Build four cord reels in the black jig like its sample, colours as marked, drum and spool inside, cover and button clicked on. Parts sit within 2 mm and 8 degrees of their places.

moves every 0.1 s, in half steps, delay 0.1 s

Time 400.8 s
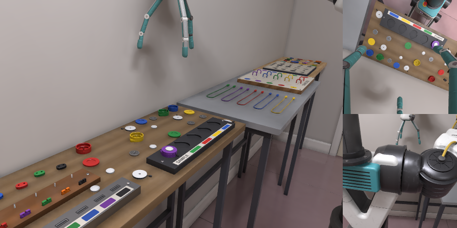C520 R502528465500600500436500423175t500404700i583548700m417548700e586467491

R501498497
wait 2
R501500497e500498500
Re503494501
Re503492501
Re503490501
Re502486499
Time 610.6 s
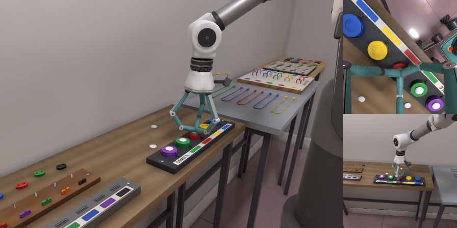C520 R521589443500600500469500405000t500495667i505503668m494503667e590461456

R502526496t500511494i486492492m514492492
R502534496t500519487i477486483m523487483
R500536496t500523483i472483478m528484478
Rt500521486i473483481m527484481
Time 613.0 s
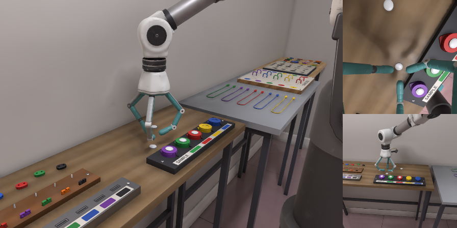C520 R492589431503600498580497441030t500479667i518510667m481511667e559465455

hold
R501500497500500500500
hold
hold
hold
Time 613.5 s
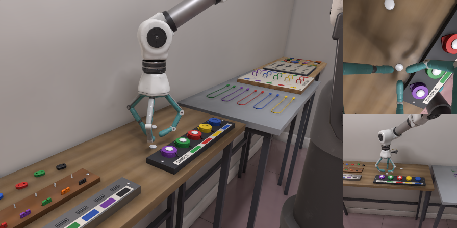C520 R492590431503600498581497441030t500479667i518510667m481511667e559465455

R500506496
R500514496
R500522496
R501524497
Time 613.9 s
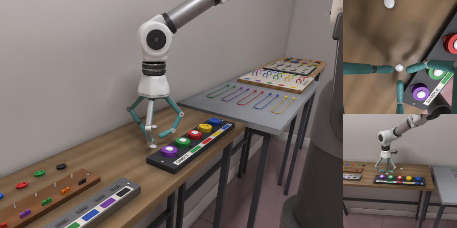C520 R492591430503600498581496441030t500479667i518510667m481511667e558466454

R501524497
R502522499
R501520497
R501514497
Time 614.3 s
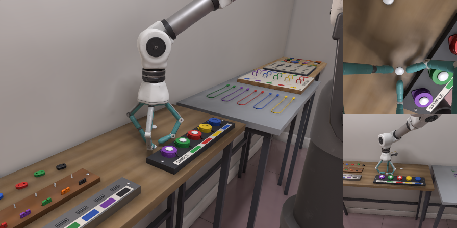C520 R492596431503600498581496441030t500479667i518510667m481511667e557468454

hold
R499502498
hold
hold
R501498497t500502500i498499500m502499500
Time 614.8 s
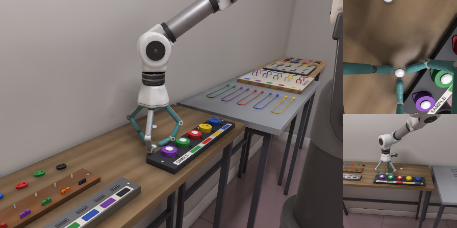C520 R492597431503600498581497441029t500479667i518510667m481511667e557470453

Rt500504500i496498500m504498500
Rt500504500i496498500
Rt500504500i496498500m504498500
Rt500504501i496497501m504497501
Rt500504501i496497501
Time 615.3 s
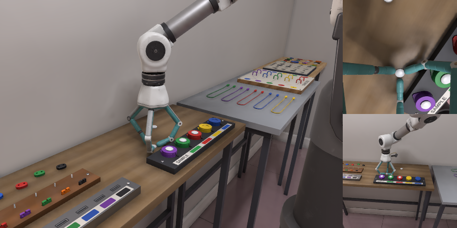C520 R492597430503600498581497441020t500484667i514508667m486509667e557470453

Rt500500501i501500500m504497500
Rt500501499i499499499m501500499
Rt500505497i494497497m504498497
hold
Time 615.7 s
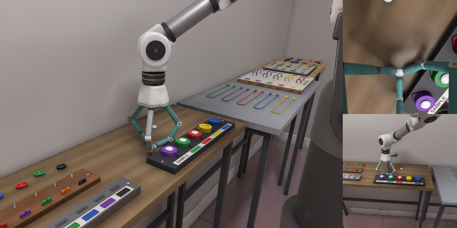C520 R492597430503600498581497441015t500486668i512507668m489506668e557470453

Ri494496497m505498498
R501498497m506497497
R501496497t500504498i493495496
R501494497i492495496m507496496
Rt500505497i491495495m508496495
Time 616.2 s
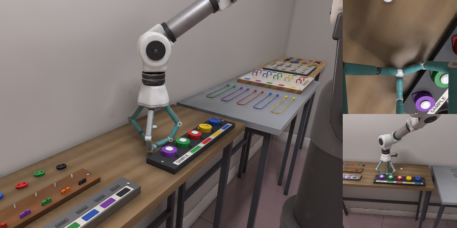C520 R492597430503600498581497441013t500488667i512507667m489506667e557470453

R501492497
Rt500507497i490494494m510495495
R499492498t500505498i491495495m509496496
hold
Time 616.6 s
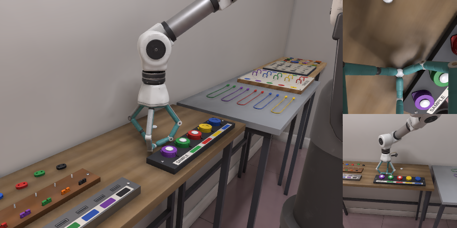C520 R492597430503600498581497441013t500488667i512507668m489506667e557469453

R499492498
Rm509496495
R501494497
hold
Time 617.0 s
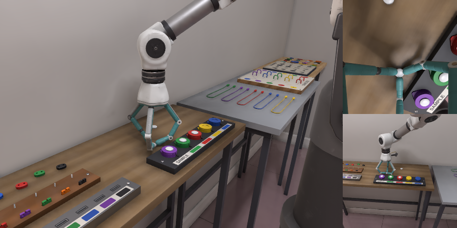C520 R492596431503600498581497441013t500488667i512507668m489506667e557469453

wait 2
R501496497t500508495i487493492m513494492
R501492497t500510495i485492491m514493491
R501486497m515493491
R501478497t500510495
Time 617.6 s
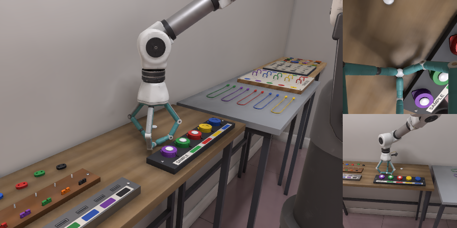C520 R492595431503600498581497441013t500488666i512507667m489506667e557469454

R503466498
R507456500e518472510
R525450513
R544452524
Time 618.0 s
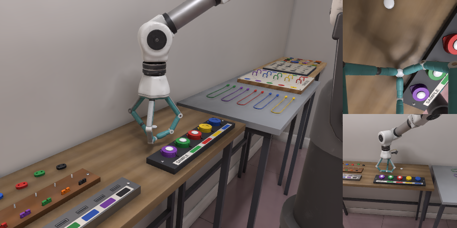C520 R493590431503600498581497441013t500488666i512507667m489506667e559466455

R563464538501500502500
R574478545
R580490550
R582496549
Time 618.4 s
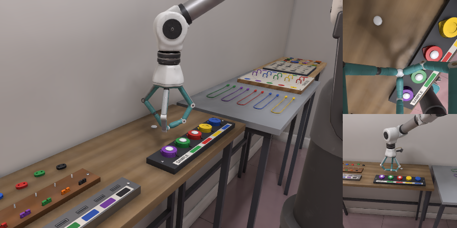C520 R502585437502600499581498441013t500488666i512507667m489506667e570461457

R583498551501500502500
R582498549
R582498549
R580498550503500501500t500509495i484491490m516493490
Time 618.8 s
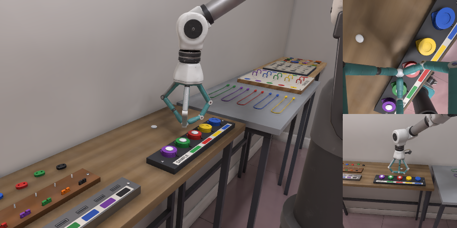C520 R516585446501600499581499441013t500488666i512507667m489506667e584459457

R578498550e570484490
R574500548e563482490
R554506532
R531510518501500502500
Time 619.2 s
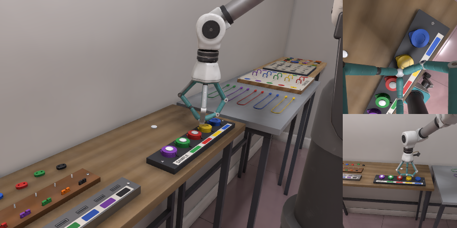C520 R528585455501600500581500441013t500488666i512507667m489506667e596456456

R512510504
hold
hold
hold
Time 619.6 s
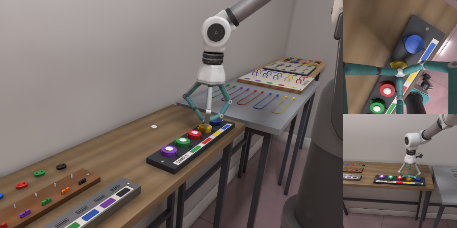C520 R531587456500600500581500441013t500488666i512507667m489506667e598456455

hold
R501506497t500507497i486493491m514495491
R502514499t500506497i487494492m513496492
R502516499t500505498i487494493m512496493
R501512497i488494493
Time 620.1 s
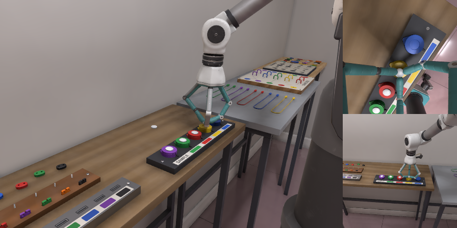C520 R531588457500600500581500441013t500488667i512507667m489507667e598456455

Ri488495493m511497493
Rt500504498
R501498497t500504499m511497494
Ri489495493
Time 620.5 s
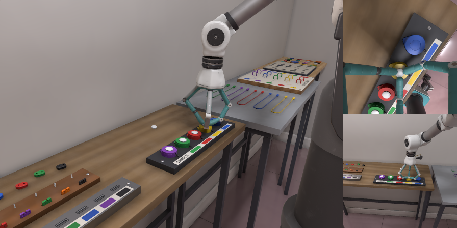C520 R531590457500600500581500441013t500488667i512507667m489507667e597457455

hold
Ri490495494m510496494
Rt500502499i495498498m504497498
Rt500501500i500500501m499499501
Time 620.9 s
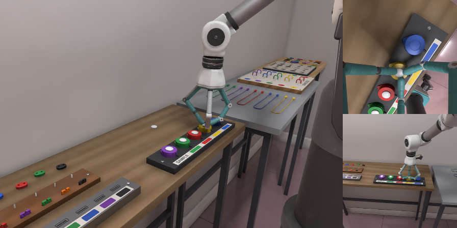C520 R531590457500600500581500441013t500487668i511507667m490509667e597457455

Rt500499500i501500500m498499500
Rt500498500i502501500m498500500
Rt500497500i503501500m498501500
Rt500496500i504502500m497501500
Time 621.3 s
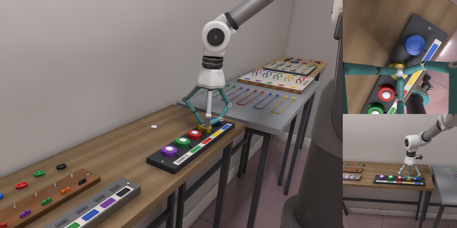C520 R531590457500600500581500441016t500486668i512508667m488508667e597457455

Rm497501500
hold
hold
R501494497
R501488497
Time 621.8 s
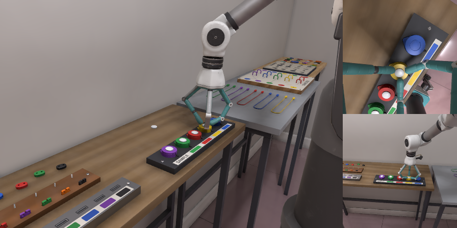C520 R531590457500600500581500441023t500482668i516509667m485509667e597457455

R501480497
R500478496
hold
hold
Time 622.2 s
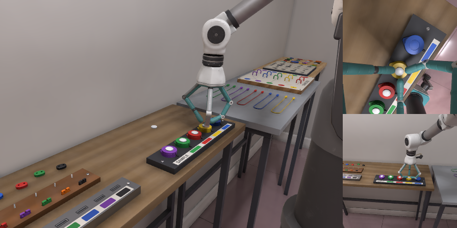C520 R531588457500600500581500441023t500482668i516509667m485510667e598456455

hold
hold
Rt500505499i496497500m504497500
hold
Rt500505500i496498500m504497500
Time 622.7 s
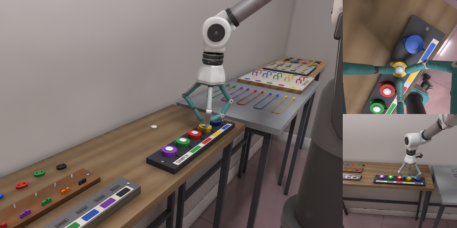C520 R531587457500600500581500441021t500484668i515509667m486509667e598456455

Rt500504500i496498500m504497500
Rt500504500i496498500m504497500
Rt500505500i496498500m504498500
Rt500504500i496498500m504498500
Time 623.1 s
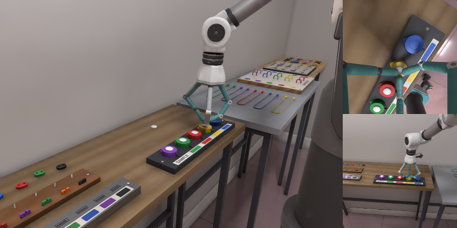C520 R531587457500600500581500441007t500490667i509505667m492505667e598456455

Rt500505500i496498500m504498500
Rt500504500i496497500m504498500
Rt500501499i499499499m501499499
R501502497t500503498i496498498m504497498
R501508497
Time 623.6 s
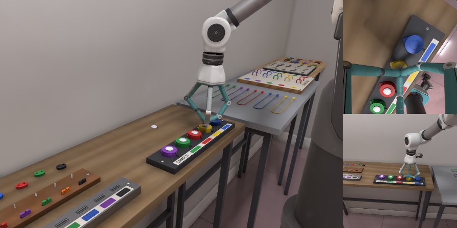C520 R531587457500600500581500441000t500495668i506504668m495503668e598456455

R501514497i496498498
R501518497
R501520497
R500520496
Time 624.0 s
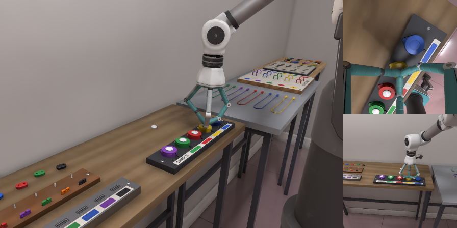C520 R531589457500600500581500441000t500495667i505503668m495503668e597457455

R502526496t500510494i487492492m513492491
R502534496t500518487i478486483m523486483
R505536497t500522484i473483479m528483478
Ri474484481m527483480
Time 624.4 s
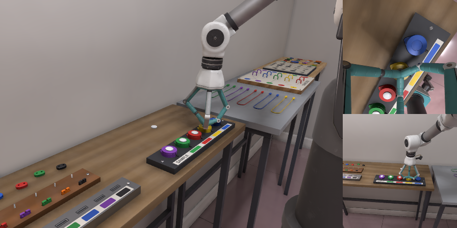C520 R530590457499600500581501441000t500497663i505504664m496504664e596458455

Rt500520487i474484483m527483482
R507530496
hold
hold
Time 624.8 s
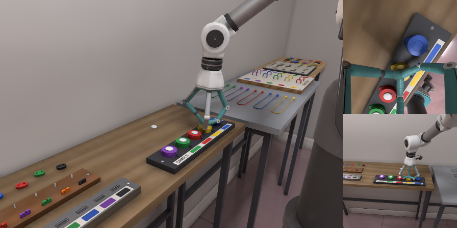C520 R530591457499600501581501441000t500498662i505504663m496504663e596458455

hold
R507516496t500517489i476485485m524485484
R507502496t500505496i489493494m511492494
R507490496t500488503i506503502m494503502
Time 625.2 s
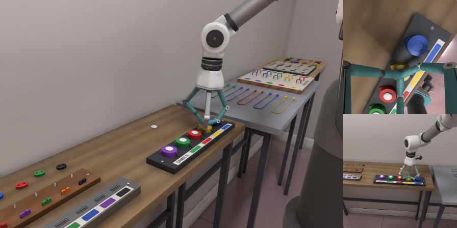C520 R530591457499600501581501441000t500498662i505503663m496503663e596458455

R502476496499502498500t500482505i514508504m486508504
R490466499500508500500
R472460501500516500500t500492502
R441470508499528498500e461496509
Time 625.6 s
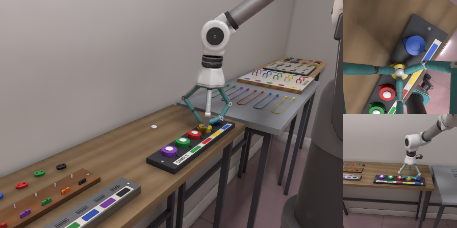C520 R530588457500600500580500440025t500481667i516509667m484509667e598457455

R407480515499540498500e425508513
R385490522499548498500e403514513
R377494523499552498500
R377496523497554499500
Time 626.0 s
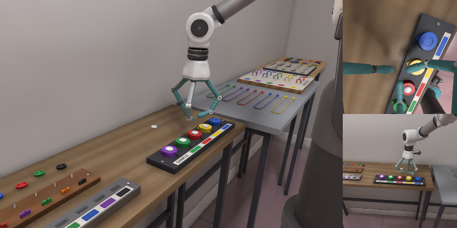C520 R518585459500600499567499426030t500478667i518511667m482510667e588457457

R379500523497552499500
R392510520499548498500
R411520517499542498500
R443524508500528500500
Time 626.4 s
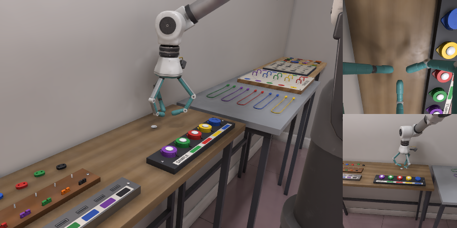C520 R498585464501600497542497410030t500478667i518511667m482510667e570462457

R473522503
R493514500
R499506498
hold
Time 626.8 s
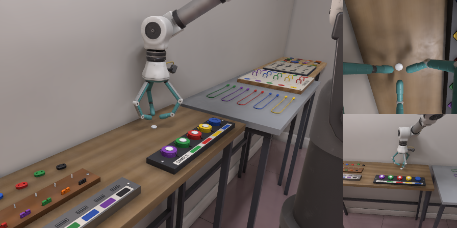C520 R491589465501600496531496405030t500478667i518511667m482510667e563466455

hold
hold
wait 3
R503496498
hold
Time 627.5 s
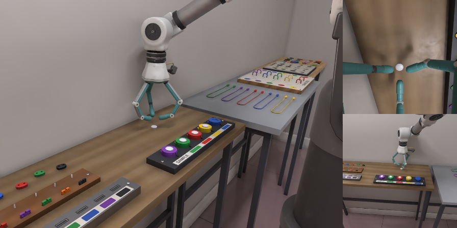C520 R491590465501600497531497405030t500478667i518511667m482510667e563466455

hold
hold
R500506496
R500514496
R500522496
